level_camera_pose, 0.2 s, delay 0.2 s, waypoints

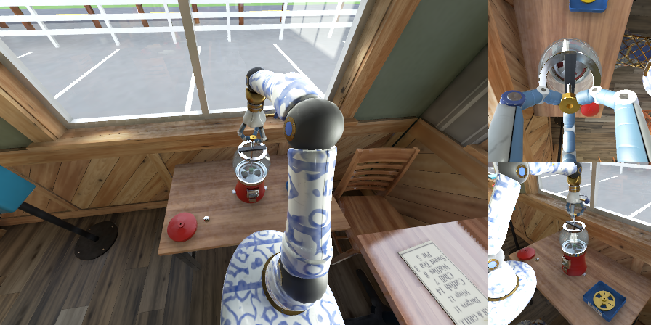R 39 470 547, -1 100 -1, -35 -2 -94, 23, tips 0 -21 131, 17 9 131, -17 9 132. Base. Head -7 49. Camera 883, 0 75 66, 100 0 0
R510617387499600499465498406023t500500500i500500500m500500500 B500500500 E500500

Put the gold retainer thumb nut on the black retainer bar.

R510618387499600499465499406009t500507495i487494491m513492491 B500500499
